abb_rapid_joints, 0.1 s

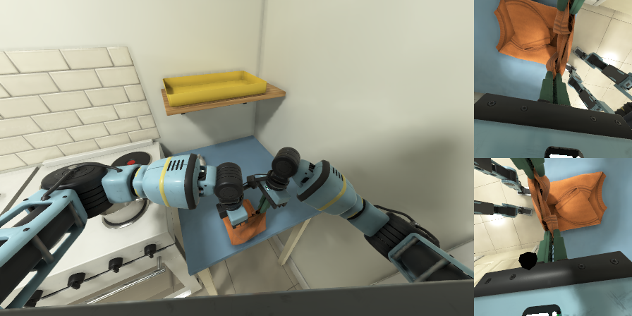R joints 54 28 -51 104 67 -101 -52, 406 -110 952, -8 24 -97, 93 36 1, 4. L joints 85 15 -93 104 75 -82 20, 364 -12 950, 3 -7 -100, -94 -35 0, 4. Torso joints 517. Base. Head -3 40. Camera 97 -4 1451, 76 -4 -65, -5 -100 0
T_ROB_R: MoveAbsJ [54.2,28.4,-50.9,104.1,67.2,-101.1,-52.2], vmax, fine, tool0;
T_ROB_R: g_MoveTo 4.5;
T_ROB_L: MoveAbsJ [84.6,15.0,-93.4,103.6,74.6,-82.3,20.3], vmax, fine, tool0;
T_ROB_L: g_MoveTo 3.7;
Set_torso [516.8];
Set_base [0.0,0.0,0.0];
Set_head [-2.8,40.2];

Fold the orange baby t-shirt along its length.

T_ROB_R: MoveAbsJ [56.2,25.9,-51.5,98.3,67.7,-101.5,-54.3], vmax, fine, tool0;
T_ROB_R: g_MoveTo 6.6;
T_ROB_L: MoveAbsJ [84.3,15.8,-92.5,100.0,76.5,-81.7,16.2], vmax, fine, tool0;
T_ROB_L: g_MoveTo 0.0;
Set_base [0.2,-0.2,0.0];
